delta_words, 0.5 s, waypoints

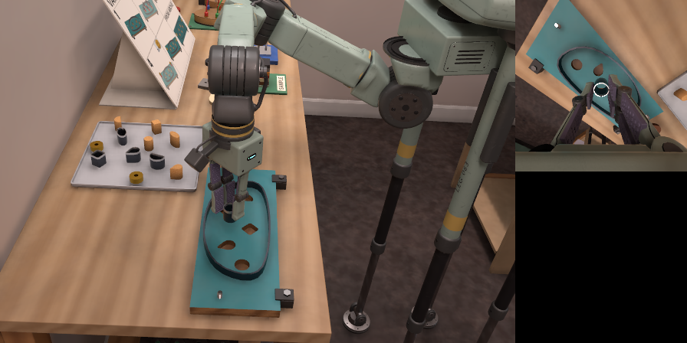R -12 584 676, 1 100 0, -71 0 70, 23. Base. Camera 687, 3 60 80, 100 -6 0

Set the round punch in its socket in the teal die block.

R right 22 down 32 near 56 tipnear 1 cw 1 close 5 B499500500
